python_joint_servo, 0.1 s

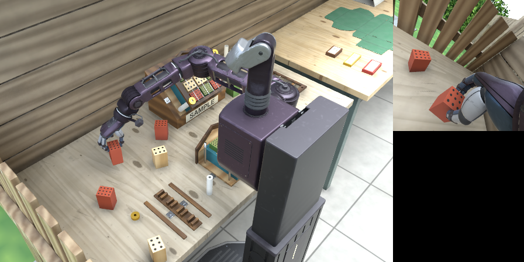R joints 95 0 -108 78 91 -37 13, 494 196 121, 0 0 -100, 37 93 0, 34, tips 13 15 104, 20 61 105, 5 61 105, -8 34 51, -18 33 46. Torso joints 665. Base. Camera -395 676 1076, 52 -52 -67, -71 -70 0
arm.servo_j([1.650, -0.002, -1.893, 1.356, 1.583, -0.639, 0.218])
arm.gripper.move(0.034)
arm.move_thumb(0.013, 0.015, 0.104)
arm.move_index(0.020, 0.061, 0.105)
arm.move_middle(0.005, 0.061, 0.105)
arm.move_ring(-0.008, 0.034, 0.051)
arm.move_little(-0.018, 0.033, 0.046)
torso.move(0.665)
base.move(0.000, 0.000, 0.000)

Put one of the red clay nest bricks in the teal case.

arm.servo_j([1.765, 0.130, -1.922, 1.568, 1.477, -0.651, 0.479])
arm.gripper.move(0.019)
arm.move_thumb(0.014, 0.033, 0.100)
arm.move_index(0.019, 0.052, 0.103)
arm.move_middle(0.005, 0.052, 0.102)
arm.move_ring(-0.008, 0.034, 0.049)
arm.move_little(-0.018, 0.033, 0.045)
